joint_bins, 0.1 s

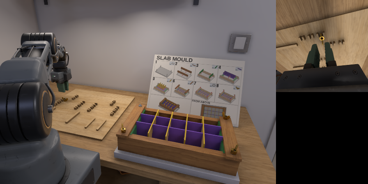R joints -32 71 40 0 70 -56, 600 333 81, 0 0 -100, 100 -4 0, 17. Torso joints 578. Base. Camera -173 -314 463, 88 26 -39, 29 -96 1

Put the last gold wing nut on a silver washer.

128 132 126 128 126 129 47 128 128 128 128
